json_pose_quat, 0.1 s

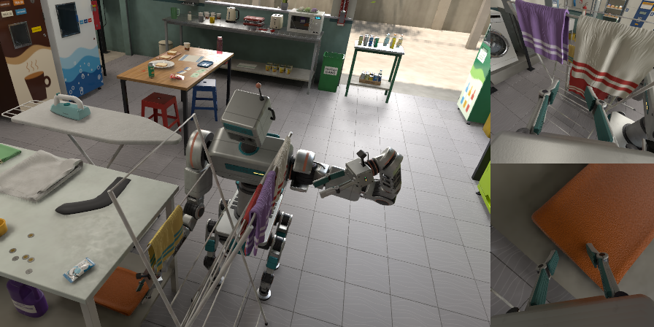R 554 -449 255, 19 -41 -89, -59 -78 23, 67. L 527 368 1187, 42 -81 -41, -90 -43 -7, 60. Camera 1616 352 1922, -82 -21 -53, -29 96 7
{"right": {"position": [0.554, -0.449, 0.255], "rotation": [0.173, 0.929, -0.287, 0.155], "gripper": 0.067}, "left": {"position": [0.527, 0.368, 1.187], "rotation": [0.264, 0.699, -0.465, 0.475], "gripper": 0.060}}

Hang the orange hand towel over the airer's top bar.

{"right": {"position": [0.553, -0.450, 0.251]}, "left": {"position": [0.527, 0.368, 1.186]}}
